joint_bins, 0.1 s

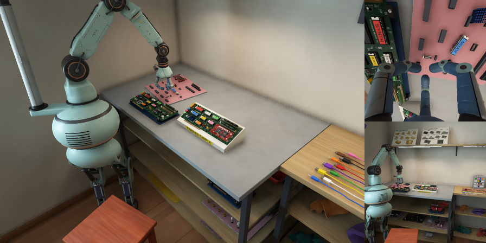R joints 66 35 111 13 31 6, 169 -429 70, 0 0 -100, 13 -99 0, 19, tips 0 -17 132, 15 9 133, -15 9 132. Torso joints 281. Base. Camera -1304 -469 805, 83 -2 -55, -7 -100 -6

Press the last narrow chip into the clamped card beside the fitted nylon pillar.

129 128 129 128 128 167 34 128 128 128 128 128 128 128 128 128 128 128 128 128
